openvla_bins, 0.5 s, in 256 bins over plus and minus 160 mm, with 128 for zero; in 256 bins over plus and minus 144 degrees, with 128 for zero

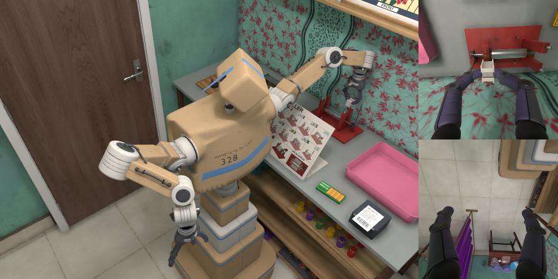R -70 385 1210, 1 72 69, 80 -43 43, 126, tips 0 -74 146, 0 74 147. L 741 -204 1837, 2 72 70, -59 -55 59, 16, tips 0 16 145, 0 -17 146. Base. Camera 1345, -2 -72 -69

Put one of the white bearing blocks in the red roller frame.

128 128 128 128 128 128 255 128 128 128 128 128 128 130 144 139 128 128 128 3 128 128 128 128 128 128 128 128 128
